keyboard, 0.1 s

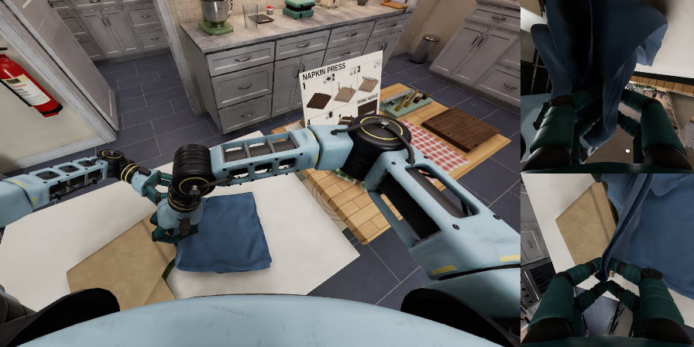R -209 424 129, -46 87 -19, 80 50 33, 0, tips 18 -10 129, 19 6 127, -19 5 128, -19 -5 128. L -261 490 265, 89 32 -32, 25 24 94, 0, tips 18 8 128, 19 -8 129, -19 -10 130, -19 6 128. Base. Head 0 54. Camera 622, 0 81 58, 100 0 0

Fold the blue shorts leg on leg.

R> d3 f1 w1 k1 L> d2 f1 w1 j1
